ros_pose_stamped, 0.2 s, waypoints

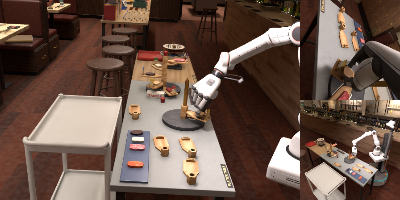R 580 -28 89, 26 -3 -97, 12 99 0, 19, tips 20 38 176, 21 94 178, 9 63 91, -14 60 81, -31 58 74. Base. Camera 52 1447 789, 45 -80 -39, -86 -51 5
pose: {position: {x: 0.5796, y: -0.0284, z: 0.0892}, orientation: {x: 0.058, y: 0.990, z: -0.007, w: 0.132}}
gripper: {position: 0.0194}
thumb: {thumb_x: 0.0204, thumb_y: 0.0378, thumb_z: 0.1762}
index: {index_x: 0.0214, index_y: 0.0943, index_z: 0.1781}
middle: {middle_x: 0.0093, middle_y: 0.0627, middle_z: 0.0912}
ring: {ring_x: -0.0142, ring_y: 0.0602, ring_z: 0.0813}
little: {little_x: -0.0310, little_y: 0.0582, little_z: 0.0739}
base: {forward: 0.0000, left: 0.0000, turn_left: 0.000}

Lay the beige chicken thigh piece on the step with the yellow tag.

pose: {position: {x: 0.5796, y: -0.0279, z: 0.0870}, orientation: {x: 0.058, y: 0.989, z: -0.007, w: 0.132}}
gripper: {position: 0.0207}
thumb: {thumb_x: 0.0204, thumb_y: 0.0367, thumb_z: 0.1762}
index: {index_x: 0.0214, index_y: 0.0954, index_z: 0.1781}
middle: {middle_x: 0.0093, middle_y: 0.0622, middle_z: 0.0918}
ring: {ring_x: -0.0143, ring_y: 0.0604, ring_z: 0.0809}
little: {little_x: -0.0304, little_y: 0.0583, little_z: 0.0744}
base: {forward: -0.0001, left: 0.0000, turn_left: 0.000}
